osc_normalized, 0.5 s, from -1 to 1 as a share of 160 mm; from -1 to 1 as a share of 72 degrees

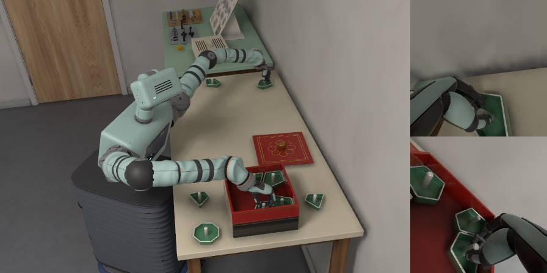R 645 -143 908, 5 1 -100, 94 33 5, 10, tips 13 26 105, 17 49 106, 4 48 105. L 353 849 836, 0 0 -100, -16 -99 0, 18, tips 13 -24 105, 17 -55 105, 4 -54 106. Base. Camera 943 -1139 1924, -37 73 -57, 91 40 -7

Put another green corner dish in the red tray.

[0.000, 0.000, 0.000, 0.000, 0.000, 0.000, 0.50, -0.001, -0.007, -0.007, 0.000, 0.035, -0.005, 0.000, 0.041, 0.000, -0.002, 0.000, -0.018, 0.000, 0.000, 0.000, 0.80, 0.001, 0.011, 0.001, 0.000, 0.039, 0.001, 0.000, 0.020, -0.004, 0.000, 0.000, 0.000]
